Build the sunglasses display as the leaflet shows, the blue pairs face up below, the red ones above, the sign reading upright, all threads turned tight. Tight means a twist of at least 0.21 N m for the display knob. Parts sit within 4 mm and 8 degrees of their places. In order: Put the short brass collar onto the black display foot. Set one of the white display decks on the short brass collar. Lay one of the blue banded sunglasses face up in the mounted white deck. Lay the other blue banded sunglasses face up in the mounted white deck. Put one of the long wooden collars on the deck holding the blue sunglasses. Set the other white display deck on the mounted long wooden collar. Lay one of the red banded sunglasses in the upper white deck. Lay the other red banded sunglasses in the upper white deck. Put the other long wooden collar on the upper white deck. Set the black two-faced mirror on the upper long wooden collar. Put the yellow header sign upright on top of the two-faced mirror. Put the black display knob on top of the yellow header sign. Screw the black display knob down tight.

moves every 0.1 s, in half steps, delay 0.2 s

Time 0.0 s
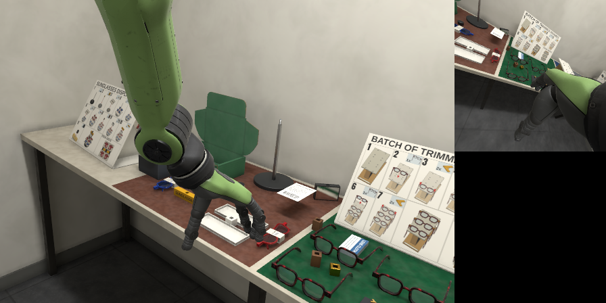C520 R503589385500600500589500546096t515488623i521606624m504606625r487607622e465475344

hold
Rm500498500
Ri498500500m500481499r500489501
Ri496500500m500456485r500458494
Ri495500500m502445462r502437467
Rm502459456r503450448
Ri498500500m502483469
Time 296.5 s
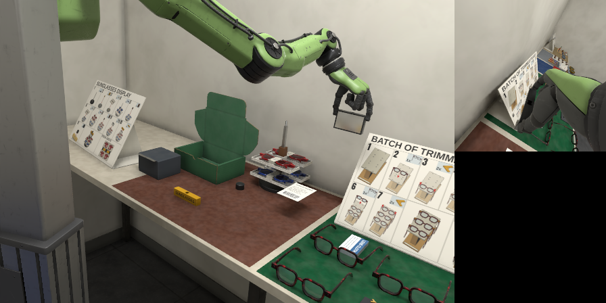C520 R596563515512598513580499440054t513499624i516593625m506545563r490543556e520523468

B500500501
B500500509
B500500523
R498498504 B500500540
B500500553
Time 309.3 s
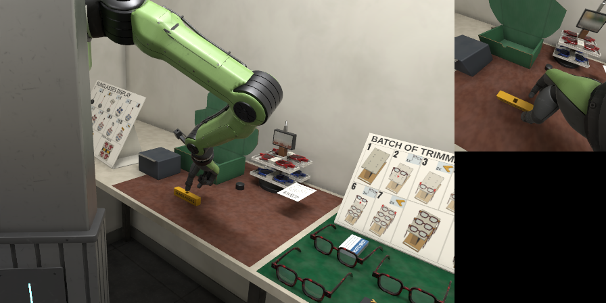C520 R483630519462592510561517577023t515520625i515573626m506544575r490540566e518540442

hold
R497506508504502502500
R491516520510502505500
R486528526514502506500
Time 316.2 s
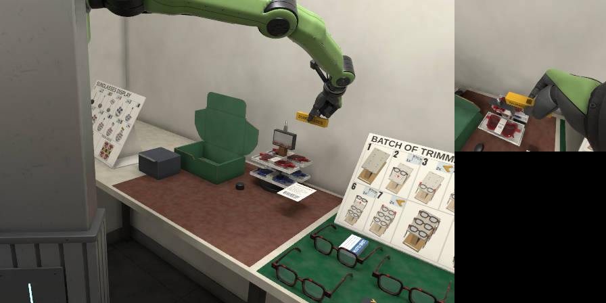C520 R574575549456586526566511575005t515534624i515563625m507545562r489543556e529497480

R446506553500498500500
R458506540
R472506526500500497500
R483508516502502496500
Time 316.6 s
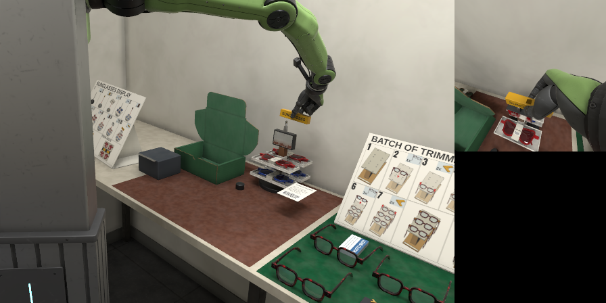C520 R563576559455585525565512575005t515534624i515563625m507545562r489543556e528494484

R490512507503504494500
R494514500502504493500
R496514498502502493500
R497512500500502494500t503519493i504479492
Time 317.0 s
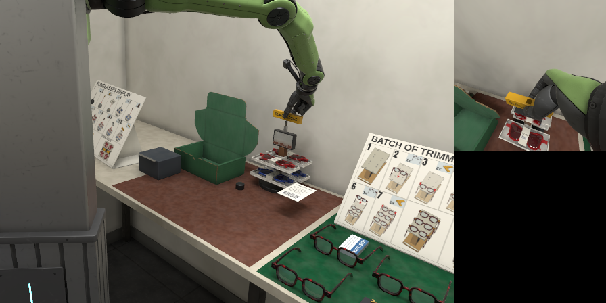C520 R559579563457586527566510575005t515534624i515563625m507545562r489543556e528493485

R497506500500502497500
R500500500
hold
hold
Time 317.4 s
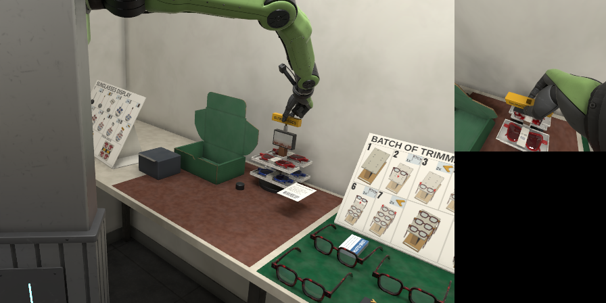C520 R559581563461588528567507574005t515534624i516563625m507545562r489543556e528494484

R501492499498500504500
R503484500497500508500
R503484500497500508500
R501490499496500504500
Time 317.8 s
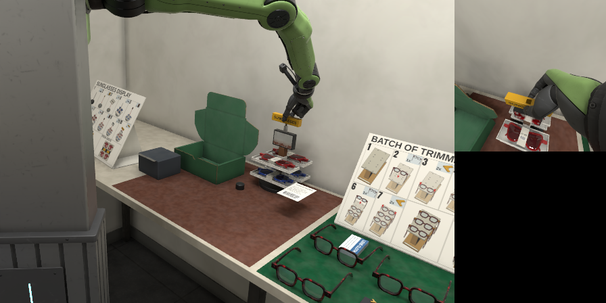C520 R559580563459587527567509573005t515534624i517563625m507545562r489543556e528493485

R499502499499502499500
R497512500500502494500
R497514500502502493500
R497512500500504494500
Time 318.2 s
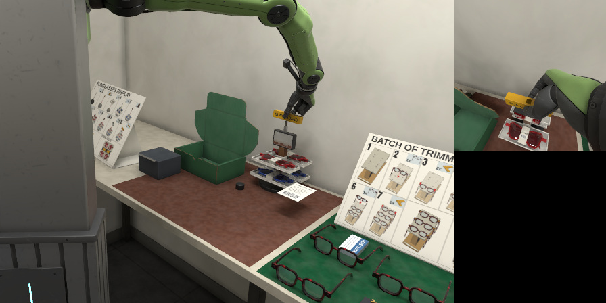C520 R559579563458587526567511573005t515534624i517563625m507545562r489543556e528492486

R497506500500502497500
hold
hold
hold
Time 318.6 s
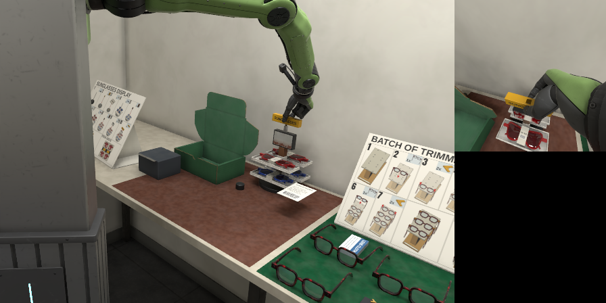C520 R559581563461588527569509572005t515534624i517563625m507545562r489543556e528493485

R500500500
R500502500
R499504499
R500506500
R500506500
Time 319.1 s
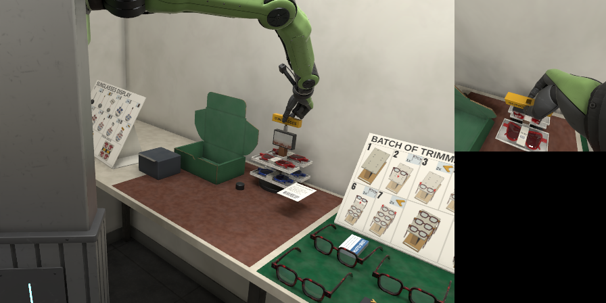C520 R559582563461588527569508572005t515534624i517563625m507545562r489543556e528493485

R500508500t504519494
R500508500
R499508501
R497508500
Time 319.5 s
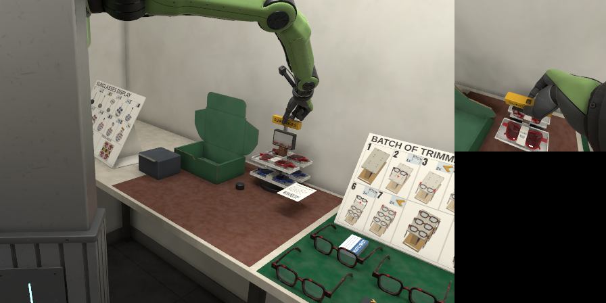C520 R559584563461588527569508572005t516534624i517563625m507545562r489543556e528495485

R499508499
R499506499
R499504499
hold
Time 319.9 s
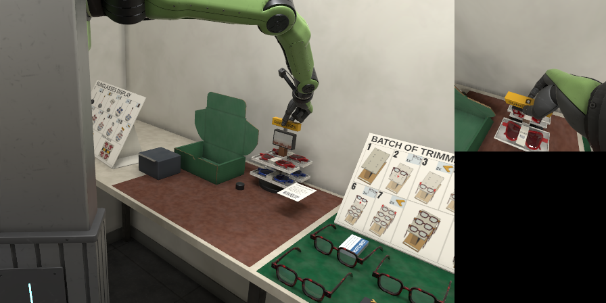C520 R559585563461588527569508572005t516534625i517563625m507545562r489543556e528497485

hold
hold
R499502499
R499510499e500510500
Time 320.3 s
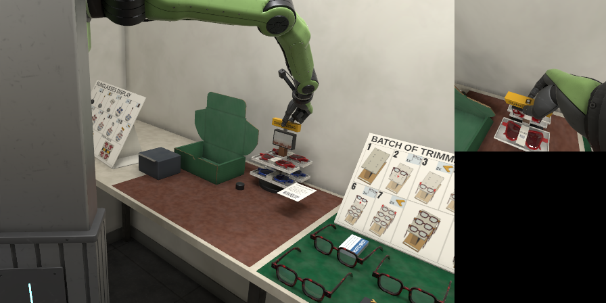C520 R559586563461588527569508572005t516534625i517563625m507545562r489543556e528497485

R499518499e500516500
R499516499e500516500
hold
R499500499
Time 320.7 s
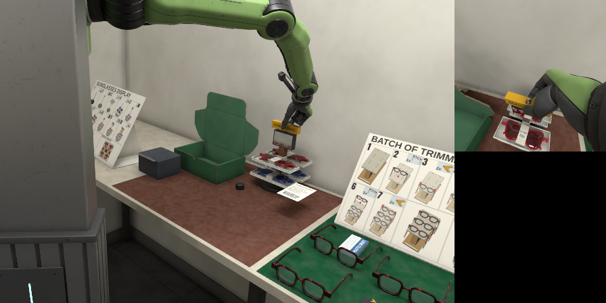C520 R559588563461588527569508572005t516534625i517563625m507545562r489543556e528499485

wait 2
Rt502512497i501487496
Rt500502500i500498500
Rt500499500i500501500
Rt500497500i500502500
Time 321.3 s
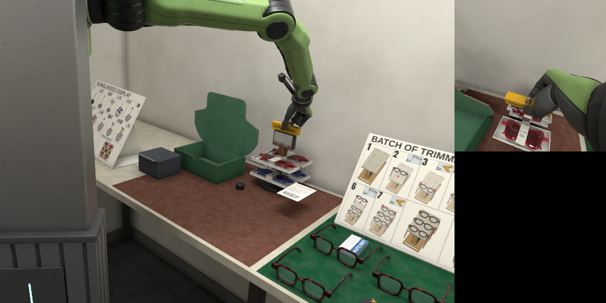C520 R559589563461588527569508572006t516533625i516563626m507545562r489543556e528500485

Rt500496499i500503499
Rt500492500i500505500m500499502r500499502
Rt500491500i500507500m500499506r500499505
Ri499504500
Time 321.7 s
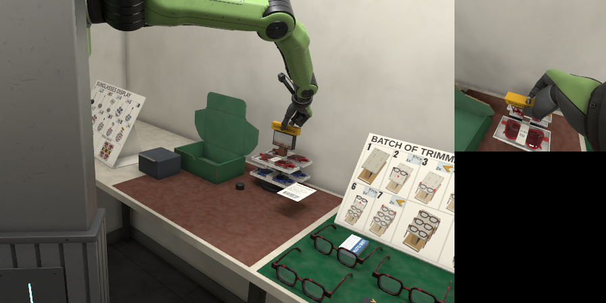C520 R559589563461588527569508572011t516530624i516567625m507545562r489543556e528500485

Ri499501500m499500506r501499506
Rt499499500m499500506r501499505
Rr501499505
hold
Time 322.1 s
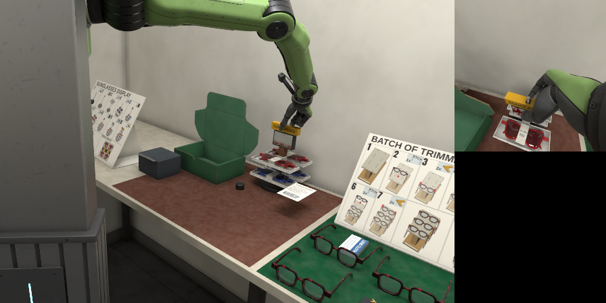C520 R559589563461588527569508572021t516522625i516572626m507544569r490541561e528500485

Rm500500502
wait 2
R499498501
R499488501e500486500
R500470500e500470500
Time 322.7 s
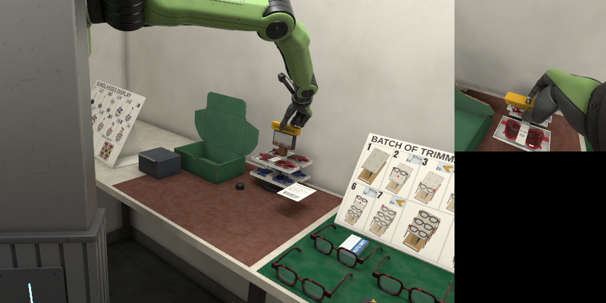C520 R559589563461588527569508572021t515522625i515572626m506544574r490540566e528500485

R499456499e500460500
R497446497e499454501
R497446497e500454503
R499450499e500456500
